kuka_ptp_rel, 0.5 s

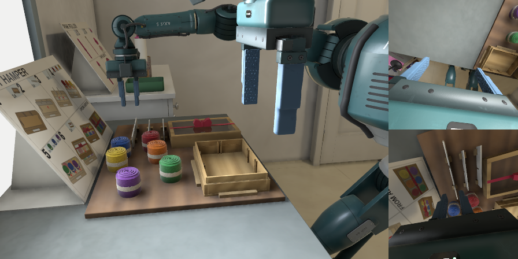R joints 110 32 -124 44 -58 87 -82, 610 -344 132, 0 7 -100, -100 2 0, 28. L joints 124 46 -95 105 118 -103 60, 399 197 254, 0 0 -100, 0 -100 0, 110. Torso joints 245. Base. Camera 527 539 357, -11 -93 -34, -99 13 -3

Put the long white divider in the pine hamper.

R: PTP_REL {A1 -6.11, A2 2.60, A3 -1.44, A4 4.16, A5 -4.32, A6 -8.77, A7 0.98}
R: GRIP(15.6)
L: PTP_REL {A1 0.01, A2 0.09, A3 0.01, A4 0.08, A5 0.00, A6 0.01, A7 0.00}
